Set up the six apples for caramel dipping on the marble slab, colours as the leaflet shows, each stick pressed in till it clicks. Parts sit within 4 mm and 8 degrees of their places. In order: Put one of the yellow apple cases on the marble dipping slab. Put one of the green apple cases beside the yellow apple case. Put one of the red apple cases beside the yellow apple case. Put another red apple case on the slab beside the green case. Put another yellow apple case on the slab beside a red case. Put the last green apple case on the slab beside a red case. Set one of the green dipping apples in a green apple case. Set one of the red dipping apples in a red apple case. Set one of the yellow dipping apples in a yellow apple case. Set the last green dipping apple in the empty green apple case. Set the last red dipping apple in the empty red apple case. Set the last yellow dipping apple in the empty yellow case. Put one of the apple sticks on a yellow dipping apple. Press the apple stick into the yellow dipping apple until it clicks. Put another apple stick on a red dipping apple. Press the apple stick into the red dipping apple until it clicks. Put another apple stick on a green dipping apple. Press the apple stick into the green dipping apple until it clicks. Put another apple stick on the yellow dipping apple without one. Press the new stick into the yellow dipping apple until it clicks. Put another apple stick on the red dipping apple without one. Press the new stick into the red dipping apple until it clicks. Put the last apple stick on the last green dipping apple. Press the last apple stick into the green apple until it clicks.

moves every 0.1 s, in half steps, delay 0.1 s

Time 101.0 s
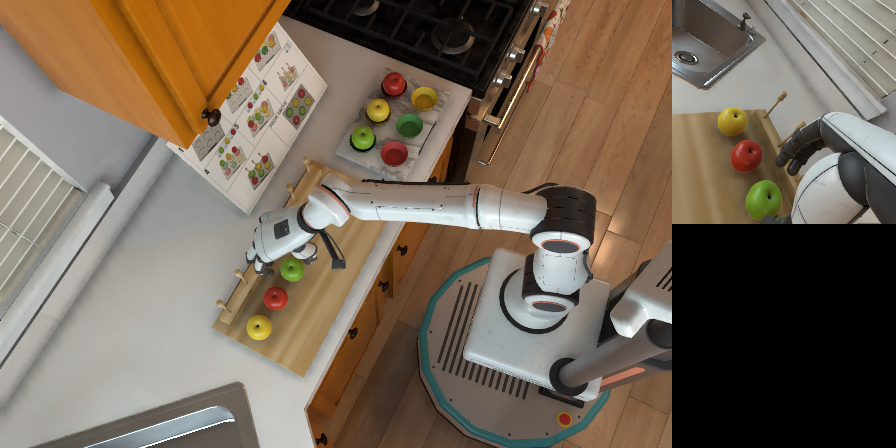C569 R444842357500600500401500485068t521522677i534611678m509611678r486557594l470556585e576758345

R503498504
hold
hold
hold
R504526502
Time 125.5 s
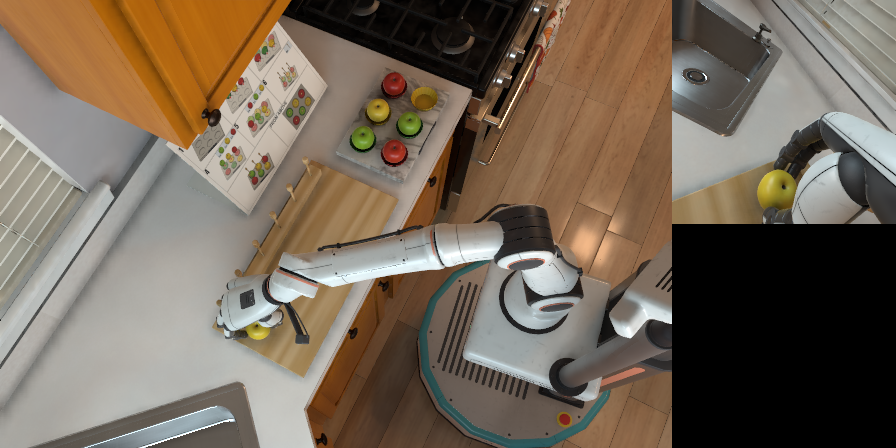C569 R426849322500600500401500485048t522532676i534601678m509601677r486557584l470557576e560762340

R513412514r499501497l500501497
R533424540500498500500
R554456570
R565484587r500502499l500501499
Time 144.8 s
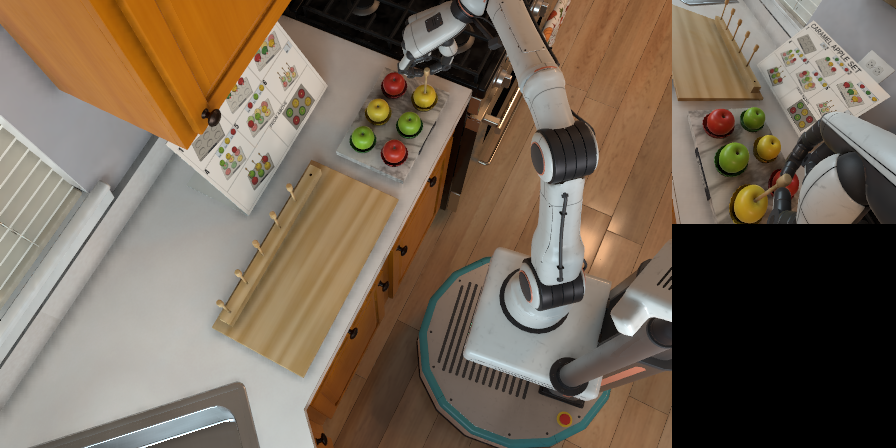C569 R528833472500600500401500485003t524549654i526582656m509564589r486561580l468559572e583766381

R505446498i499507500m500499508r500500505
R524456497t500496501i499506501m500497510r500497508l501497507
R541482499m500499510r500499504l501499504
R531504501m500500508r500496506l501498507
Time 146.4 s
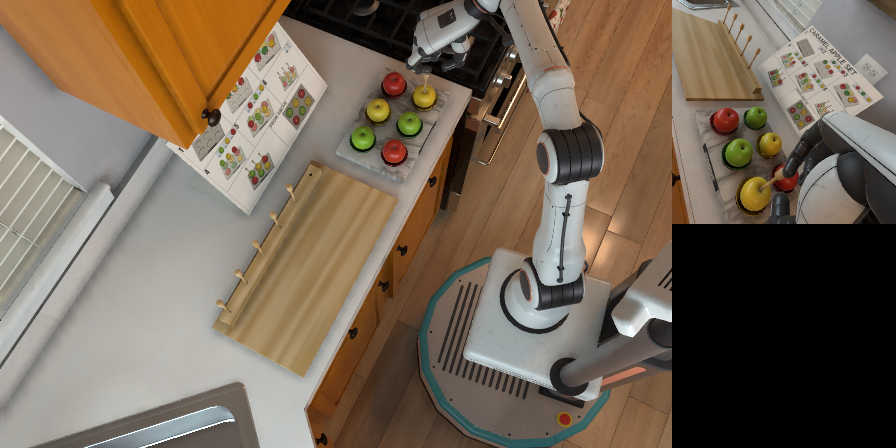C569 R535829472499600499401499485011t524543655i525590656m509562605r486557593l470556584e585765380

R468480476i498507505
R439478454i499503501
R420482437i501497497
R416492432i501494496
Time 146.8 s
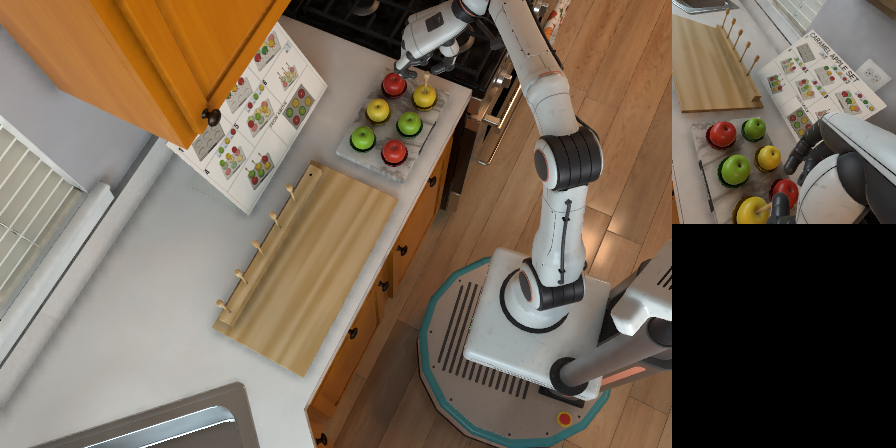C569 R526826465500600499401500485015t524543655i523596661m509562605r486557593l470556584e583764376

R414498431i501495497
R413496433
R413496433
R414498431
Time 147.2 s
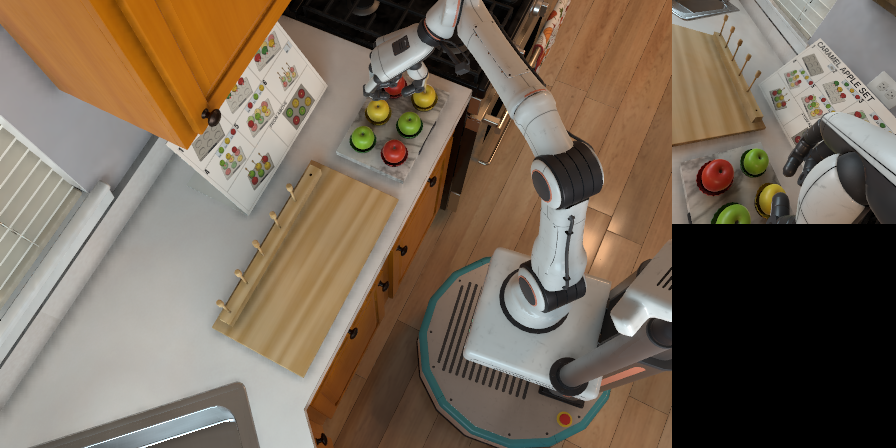C569 R505825449501600500401501485012t524543655i524591657m509562605r486557593l470556584e580760365

R414498431
R415498434
R413498433
R415498434
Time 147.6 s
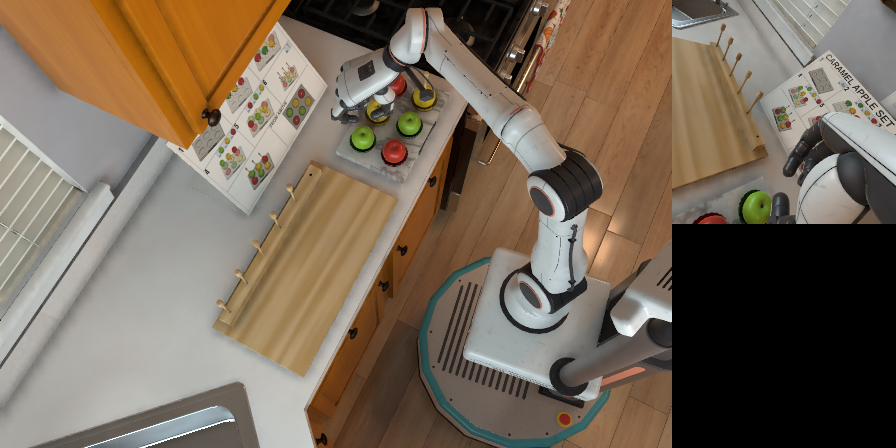C569 R486825434501600500401501485012t524543655i524591657m509562605r486557593l470556584e578759360

R415498434
R413496433
R415496434
R415498434
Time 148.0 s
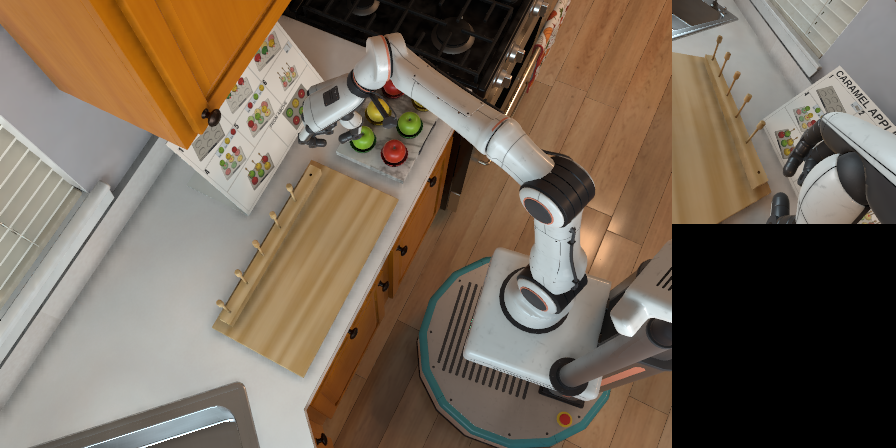C569 R467825420501600500401501485012t524543655i524591657m509562605r486557593l470556584e574760358

R415498434
R417500435
R423512441
R434524449
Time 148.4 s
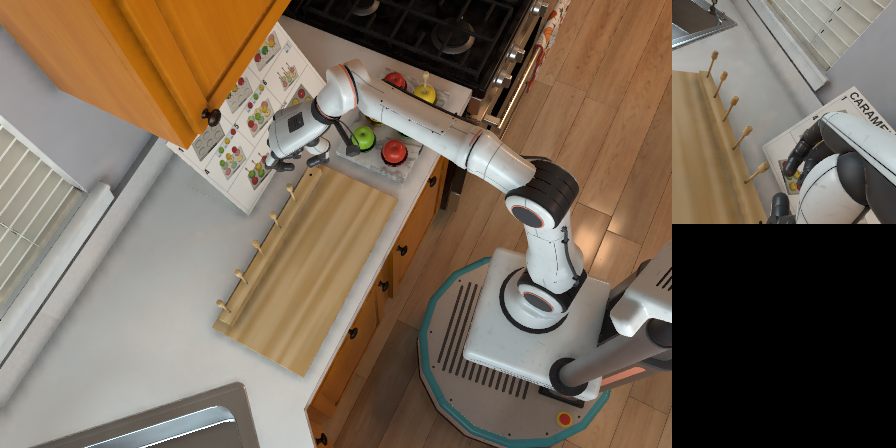C569 R451825407501600500401501485012t524543655i524591657m509562605r486557593l470556584e569761358

R463534471
R490532490
R502520501
hold
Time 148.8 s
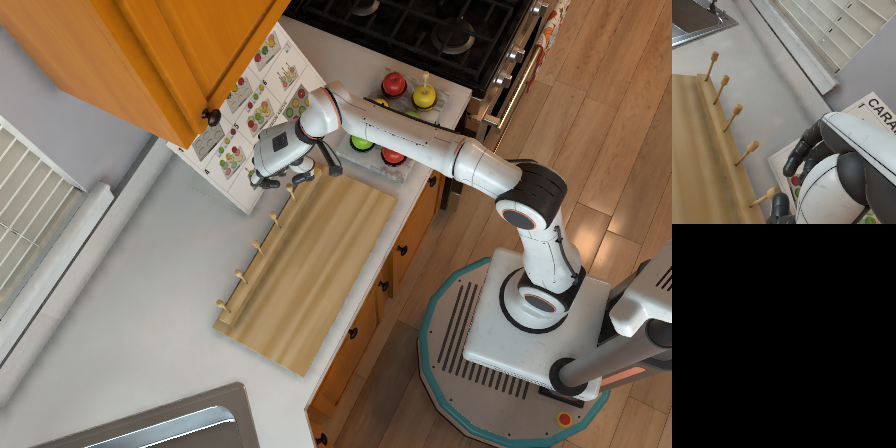C569 R444832402500600500401500485012t524543655i524591657m509562605r486557593l470556584e565762358

hold
hold
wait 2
R504498500
hold
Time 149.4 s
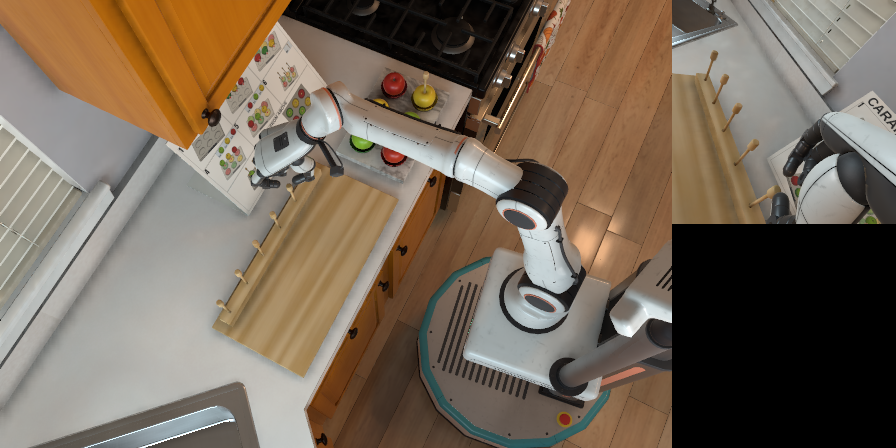C569 R444833402500600500401500485012t524543655i524591657m509562605r486557593l470556584e565762358

hold
hold
R502516501
R502534501
R502536501
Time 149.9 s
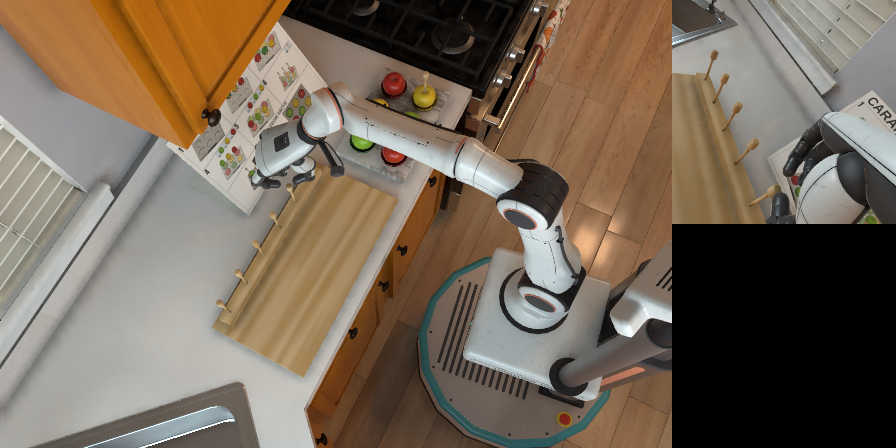C569 R444834402500600500401500485012t524543655i524591657m509562605r486557593l470556584e565762358

R503522499
R503510499
hold
hold
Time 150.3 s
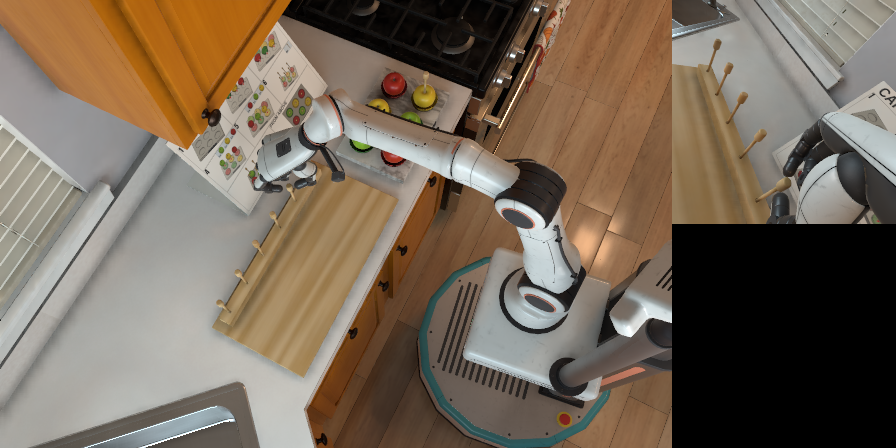C569 R444840402500600500401500485012t524543655i524591657m509562605r486557593l470556584e565762359

hold
Rt500503500i501494500
R501500498
Ri501494500
Rt500503500i500494500
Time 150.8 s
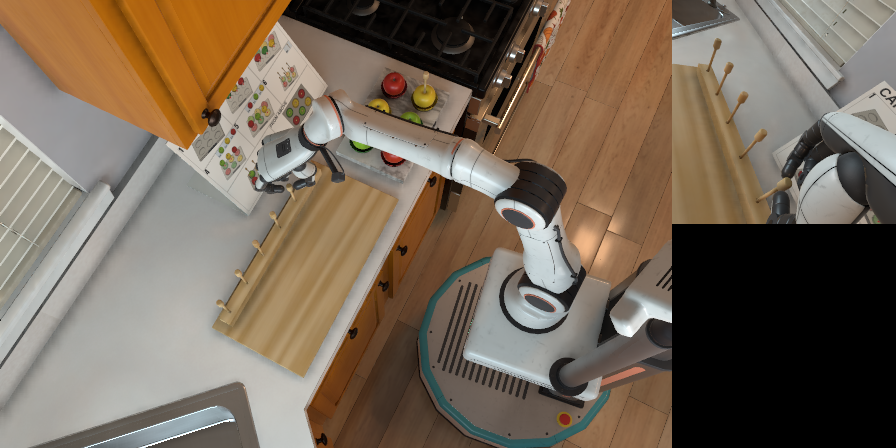C569 R444840402500600500401500485007t524545655i525586657m509562605r486557593l470556584e565762358

Ri500494500
Rt500503500i501494500
Rt500504500i501494500
Rt500501499i500497498
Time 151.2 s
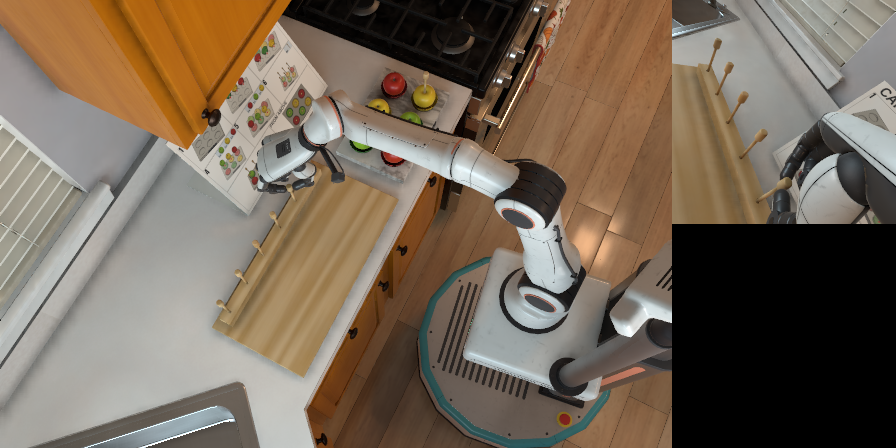C569 R444840402500600500401500485002t524548655i526580658m509562605r486557593l470556584e565762358

Rt501506497i501494496m500500497r500501497l500500498
R504498500t501510494i502490493m500499495r500500496l500500496
R505494498t501512495i502490494r500500496l501500496
R508490498t501512495i502489494m500500495r500500496l501501496
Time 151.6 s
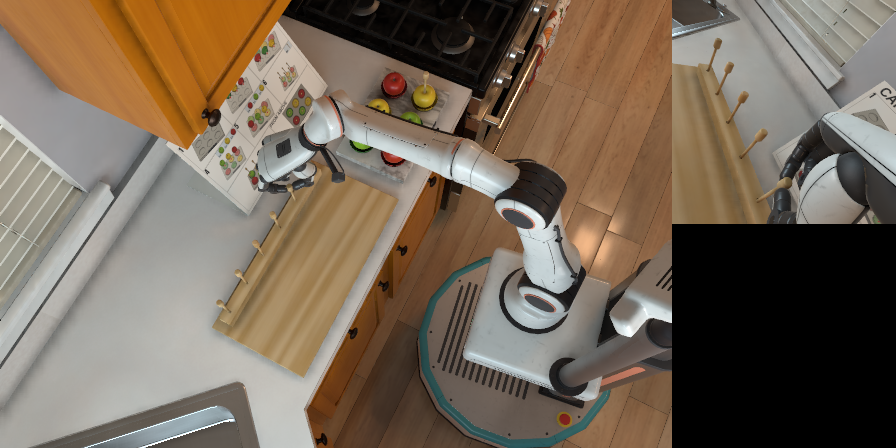C569 R445840402500600500401500485000t524549654i526578656m509561601r486557590l470556581e565762358

R506480497i502489495m500500495r500500496l501501496
R505470498m500500496r500501496
R503460499m500500496r500501496l500501497
R503456499t502512495m500500496r499501496l500501497
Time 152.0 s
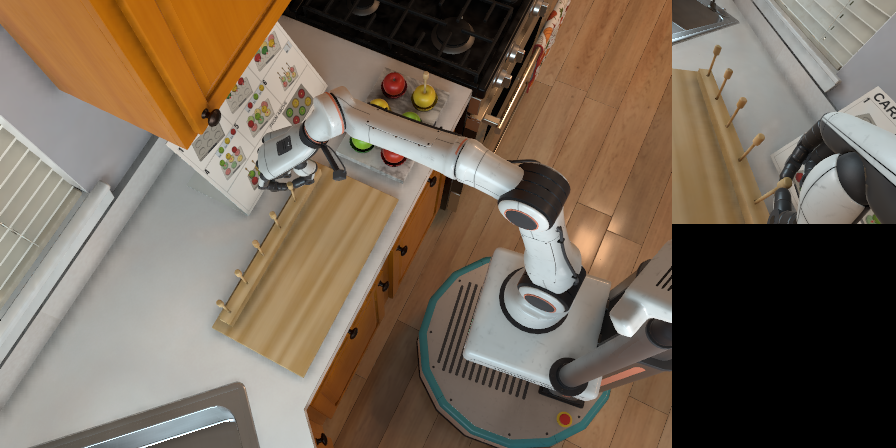C569 R445834402499600500401500485000t524549654i526578656m509561595r486558584l470557577e566761358

R503456499m500500496r499501496l500501497
R505458503m500501497l500501497
R520456522
R539454546m500502498r500502499l500501499
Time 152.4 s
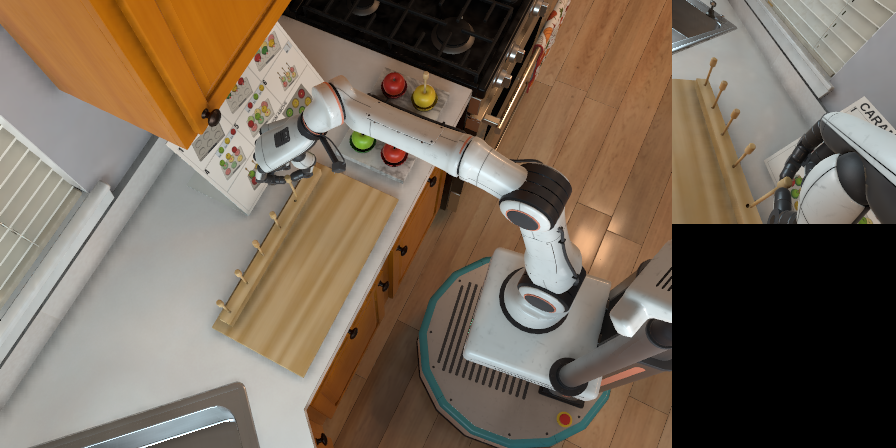C569 R447825404500600501401500485000t524550654i526578657m509562591r486558581l469559573e567761358

R556470564
R564488575
R567500582r499502499
R567502582
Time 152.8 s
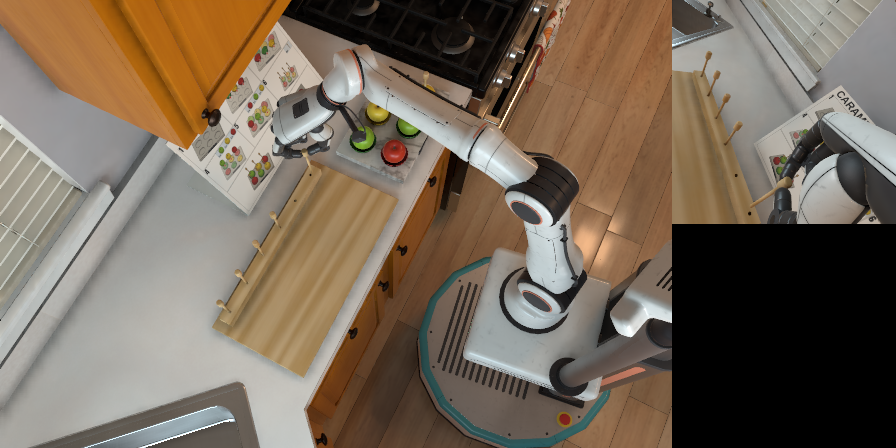C569 R459821419499600500401499485000t524550654i526578657m509563589r486560580l469559573e570761361

R569502582
R567500582
R567500582
R568500580
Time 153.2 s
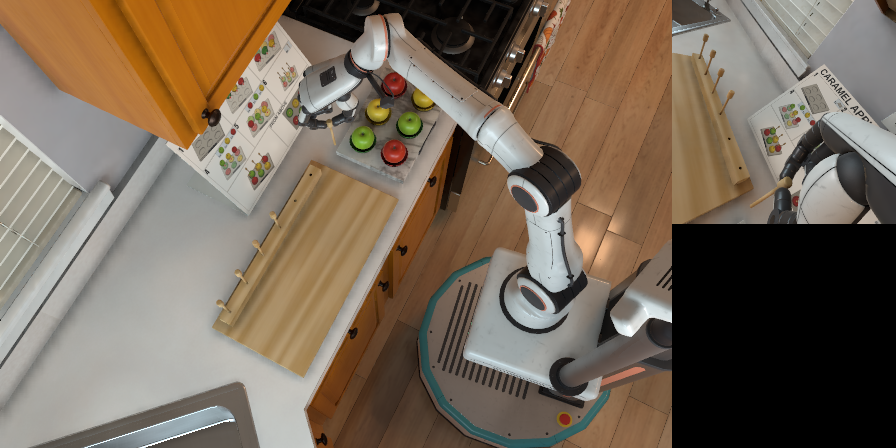C569 R473821438499600500401499485000t524550654i526578657m509563589r485561580l469559572e571762367

R568500580
R567500582
R567500582
R567500582
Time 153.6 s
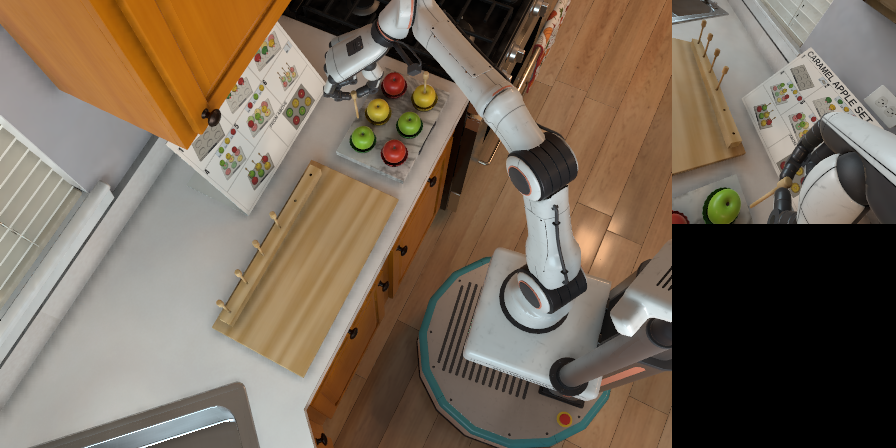C569 R488821456499600500401499485000t524550654i526578657m509563589r485561580l469559572e572765376

R567500579
R567502579
R563500577
R560500571
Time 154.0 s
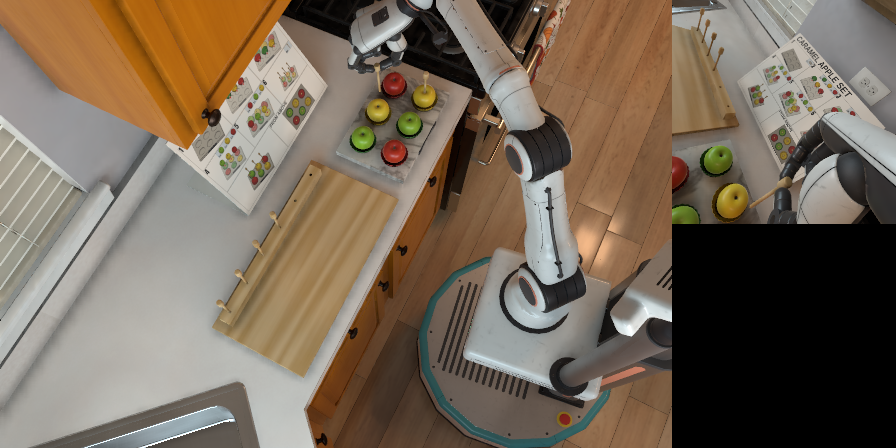C569 R500822471499600500401499485000t524550654i526578657m509563589r485561580l469559572e572770385

R546500554
R529500531
R512498511
R504498502
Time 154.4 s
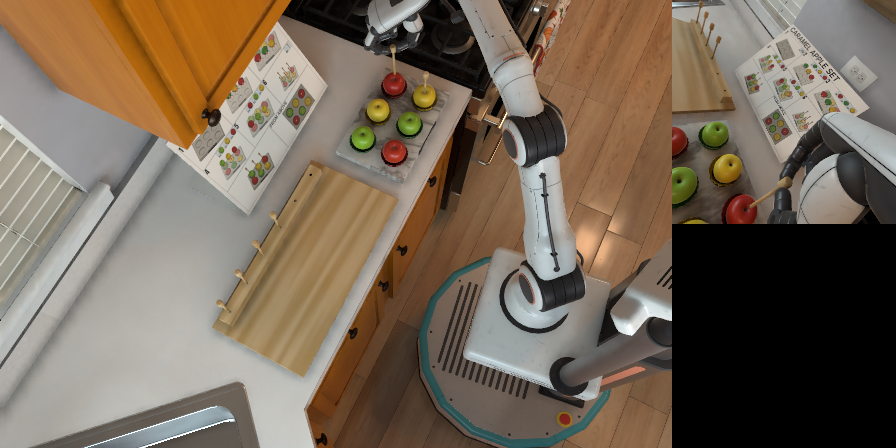C569 R509822482499600499401499485000t524550654i526578657m509563589r485561580l469559572e573777396

hold
hold
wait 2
R500498496
R498496495
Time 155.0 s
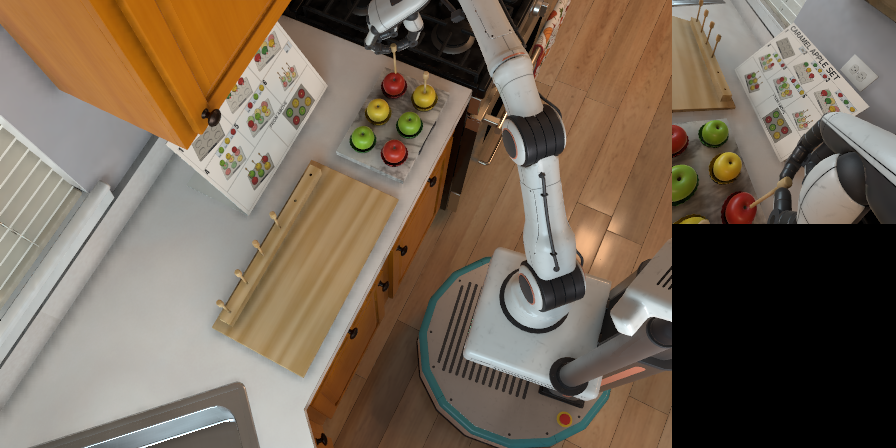C569 R509822482500600500401500485000t524550654i526578657m509563589r485561580l469559572e573777396

hold
hold
R502498496
hold
R499508497t503511495
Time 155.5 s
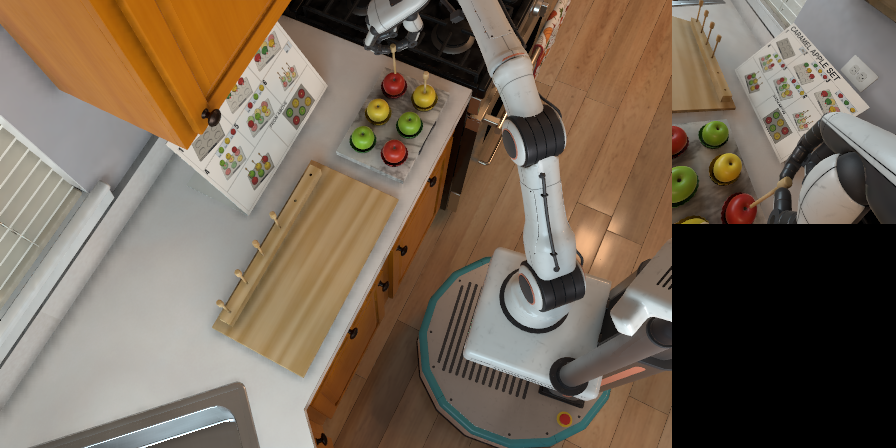C569 R508822482500600500401500485000t524550654i526578657m509563589r485561580l469559572e573777396

R497524496
R497532496
R497528496
R502520496
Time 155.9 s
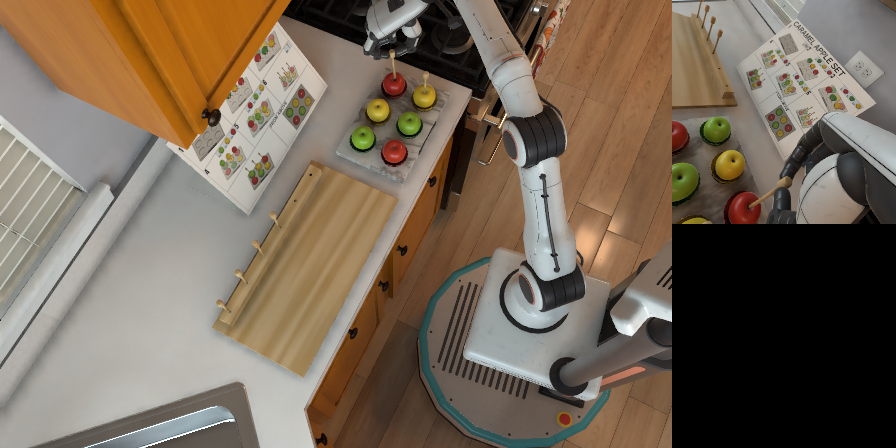C569 R508828482500600499401500485000t525550654i526578657m509563589r485561580l469559572e573776395

R506518497
R508514498
R510510498
R507510499
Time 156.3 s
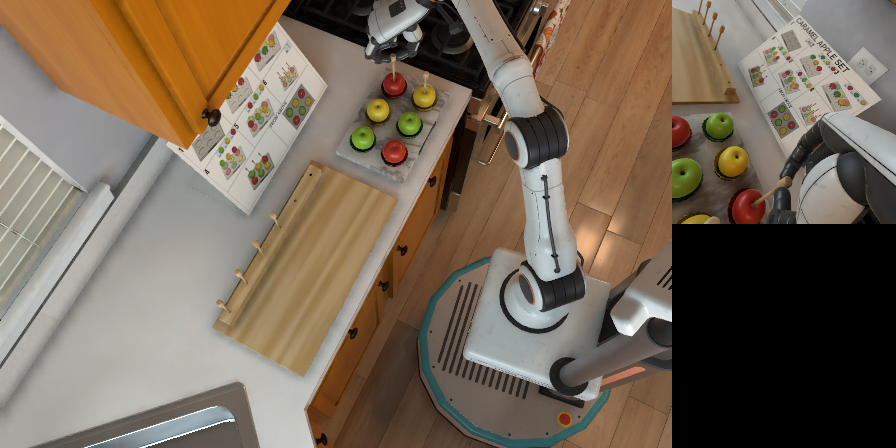C569 R509831482500600500401500485000t525550653i526578656m509563589r485561580l469559572e574775394

hold
hold
hold
R504502497t501509497i501492496
R502504496t500503499i500497499
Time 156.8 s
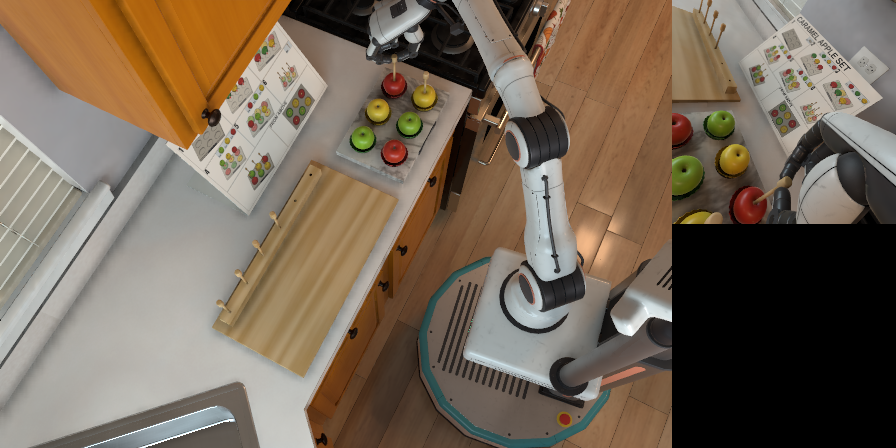C569 R509832482500600500401500485000t525550654i526578656m509563589r485561580l469559572e574775394

Rt500499500i500501500
R501502498t500499500i500501500
Rt500498500i500502500
R501496498t501498500i500502500
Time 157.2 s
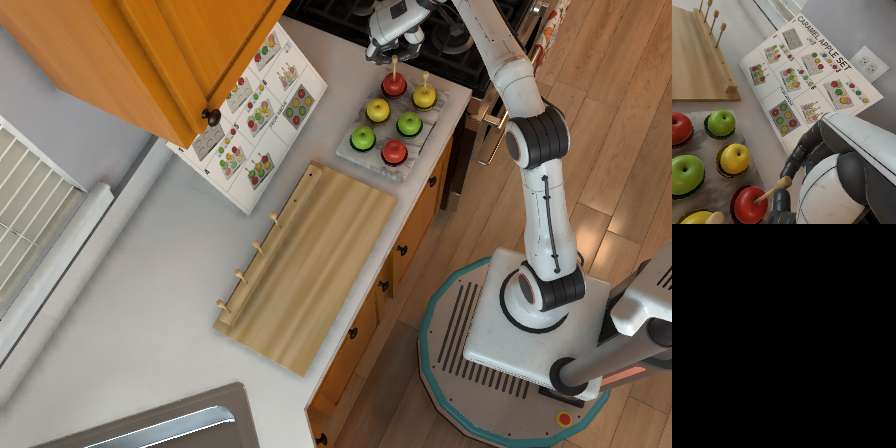C569 R509832482500600500401500485003t525548654i526580657m509563589r485561580l469559572e574775394

R502470496t500494500i499507500m500499502r500499502l500499502
R506448497t500493500i499509500m500499508r500500505l500500504
R525456500t499496501m500499508r500499506l500499505
R542482502t499500501m499500509r500499504l502497508
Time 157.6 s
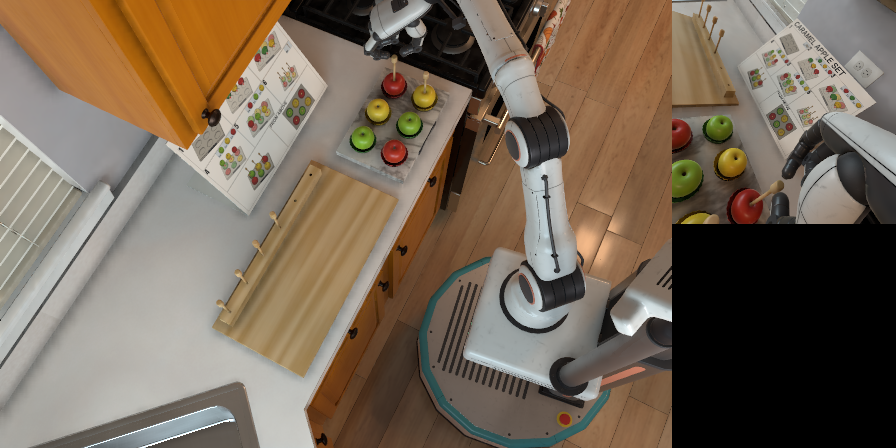C569 R511825482500600500401500485013t525541654i525589657m509562596r485560584l468559576e575775394

R535504503m499500508r501496506
R513514498m500500506r501497505
R499520497r500498505l500500503
R498526499m500500502l500500502
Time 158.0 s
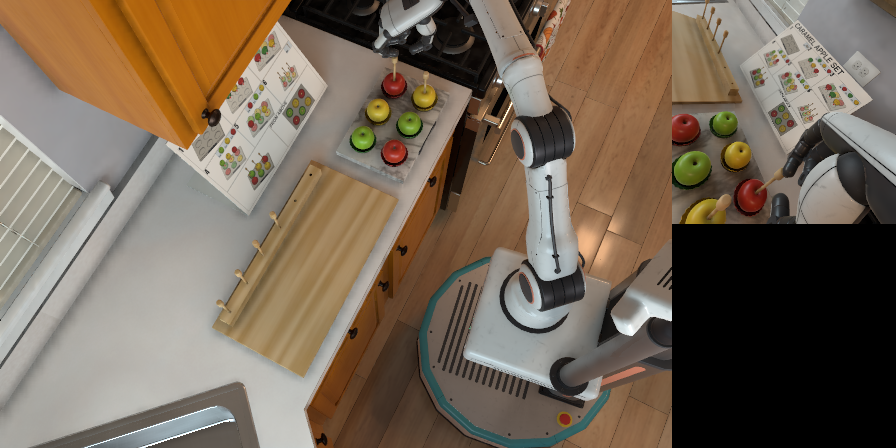C569 R515826482499600500401499485011t524542655i525588655m509562604r486557591l470556583e576774393

R500532500i499503502r500500503
R500536500i498505504
R500526500i498505504
Ri498505505
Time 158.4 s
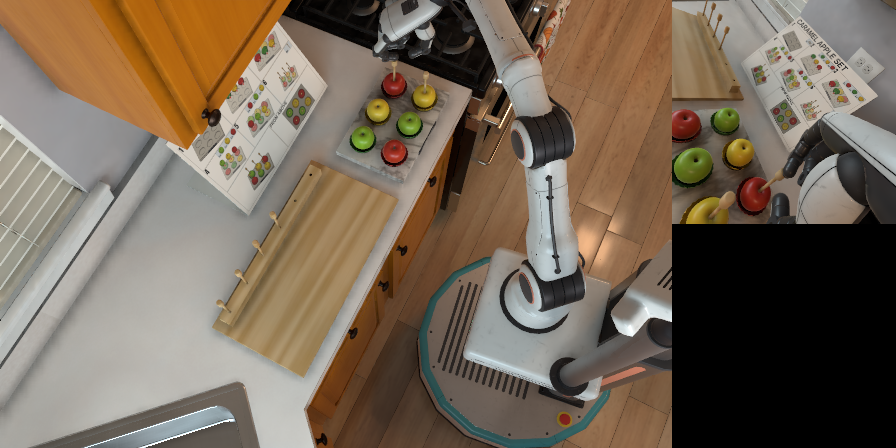C569 R515830482499600499401499485011t524543655i525587653m509562605r486557594l469556584e576774393

Ri498506506
Ri498507506
R500512500i498508506
R500500500i498508506
R495486493
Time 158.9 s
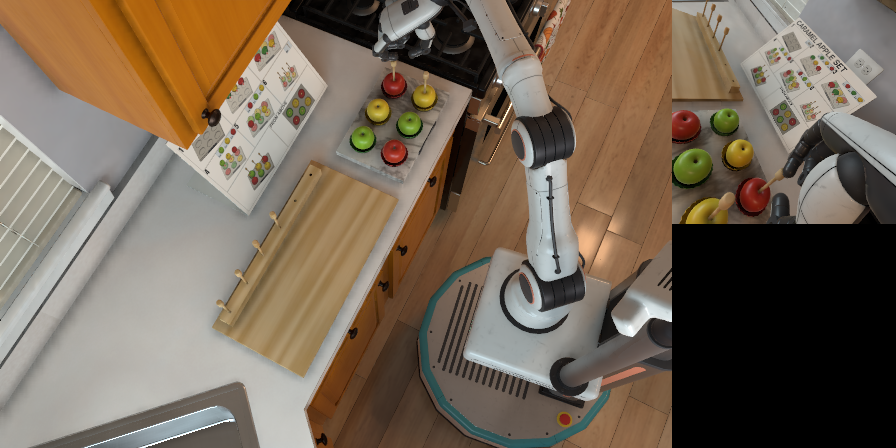C569 R515829482499600499401499485012t524543655i524591657m509562605r486557594l470556584e576774393

R474480468
R451476440
R435480422i501496498
R433490417i501495497
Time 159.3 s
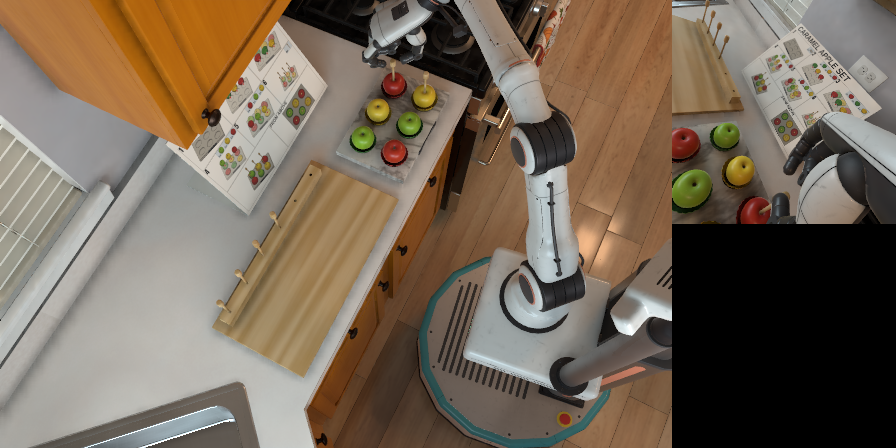C569 R506825472500600500401500485015t524542655i524595660m509562605r486557594l470556584e575769385

R432498416i501496497
R432498416
R431498413i500499499
R433496414
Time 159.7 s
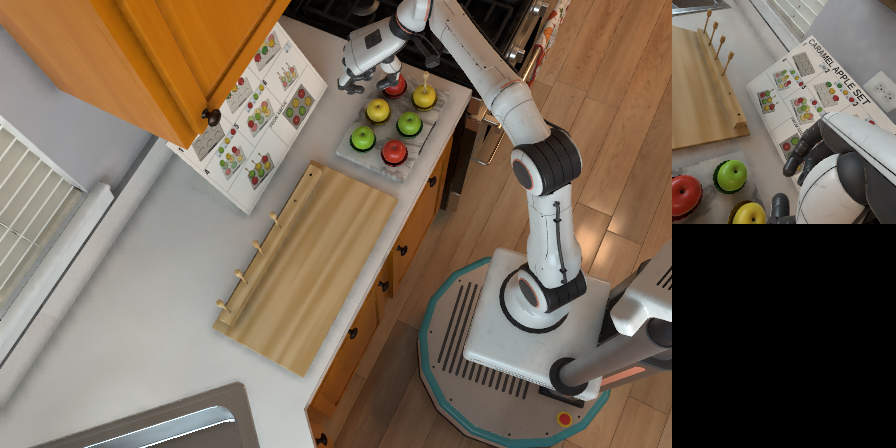C569 R491825453501600500401501485013t524543655i525591657m509562605r486557594l470556584e574764373

R432496416
R432498416
R433498417
R432496416
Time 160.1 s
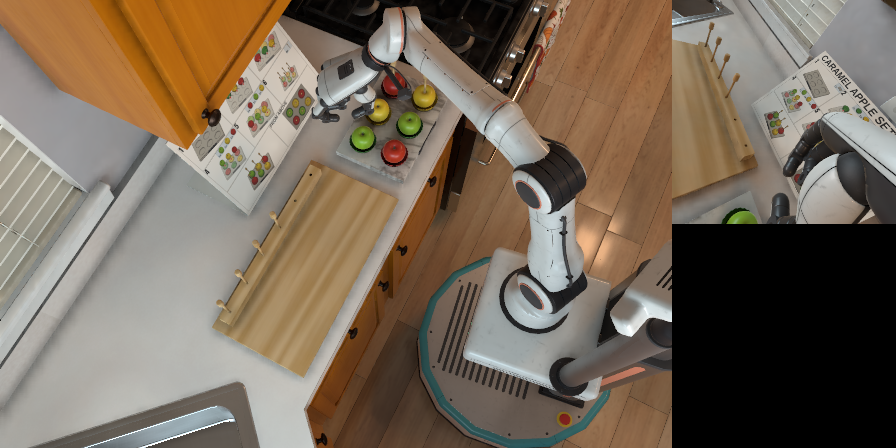C569 R476825435501600500401501485012t524543655i525591657m509562605r486557594l470556584e573761364

R432496416
R433498417
R433498417
R433498418
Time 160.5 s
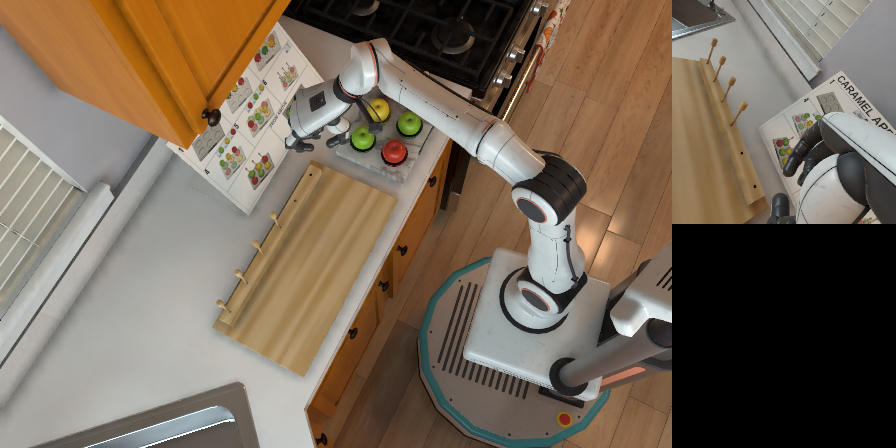C569 R461825416501600500401501485012t524543655i525591657m509562605r486557594l470556584e572760359

R433498418
R433498418
R433498418
R433498418
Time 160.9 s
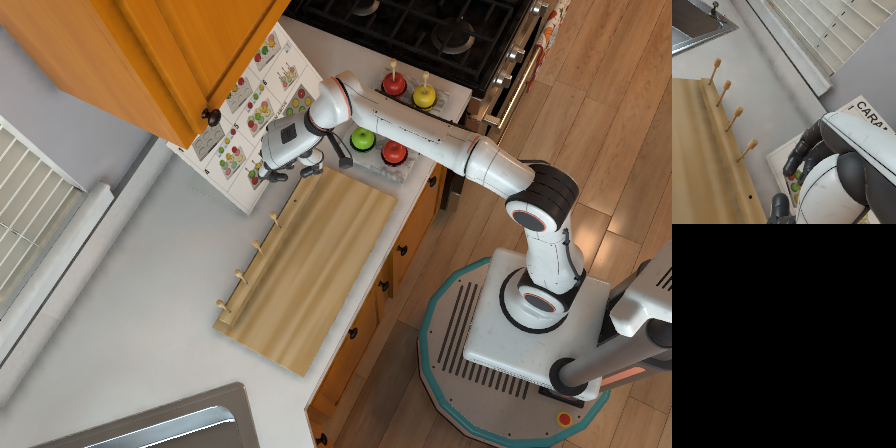C569 R446825398501600500401501485012t524543655i525591657m509562605r486557594l470556584e568761356

R439510424
R449526439
R470534463
R490532488
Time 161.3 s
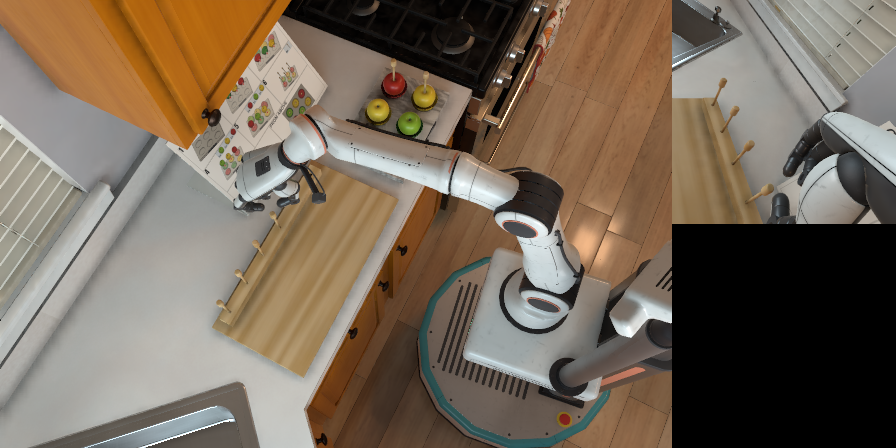C569 R435830384501600501401501485012t524543655i525591657m509562605r486557594l470556584e563762354

R502520501
hold
hold
hold
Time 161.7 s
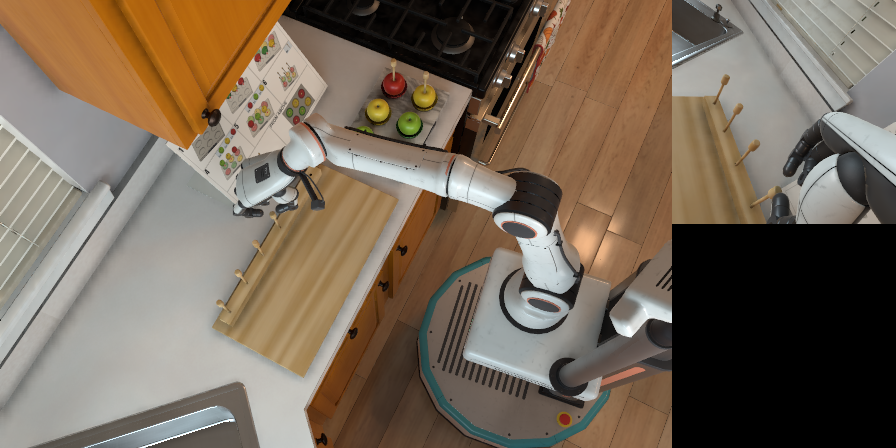C569 R435832384500600500401500485012t524543655i525591657m509562605r486557594l470556584e563762354

hold
hold
R504498502
R504498505
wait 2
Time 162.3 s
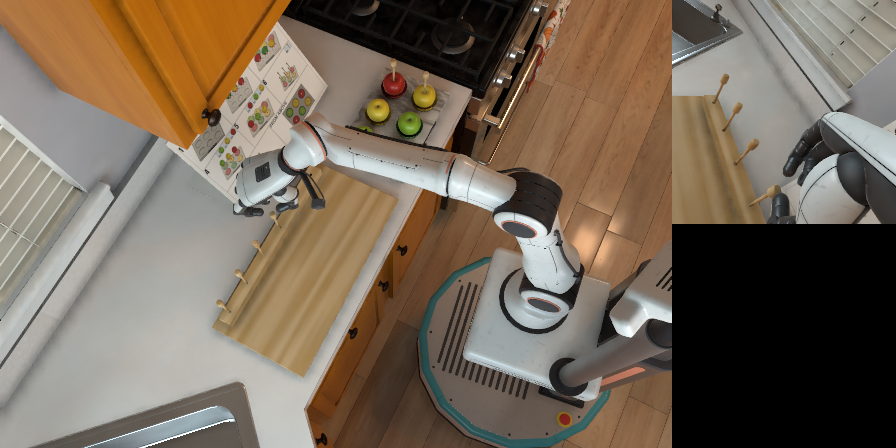C569 R435833385500600500401500485012t524543655i525591657m509562605r486557594l470556584e563762354

R503498499
hold
R503508499
R503526499
R503534499
